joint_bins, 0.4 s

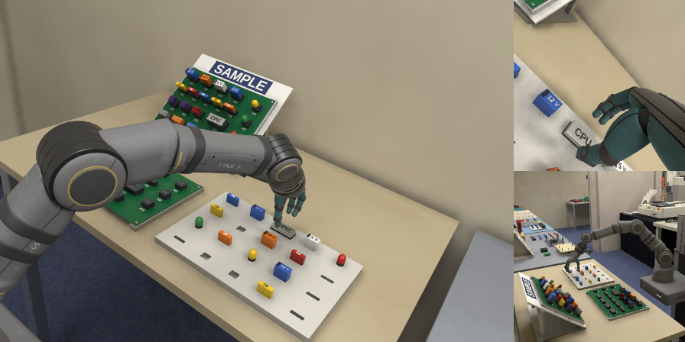R joints 26 34 6 72 15 40 -31, 612 -168 41, 0 0 -100, 100 0 0, 42, tips 12 12 105, 20 67 105, 6 66 105. Torso joints 427. Base. Camera -52 -471 581, 74 43 -52, 57 -81 14

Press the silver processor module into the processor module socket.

129 129 129 131 129 123 126 110 128 133 128 128 124 128 128 124 128 128 128 128 128
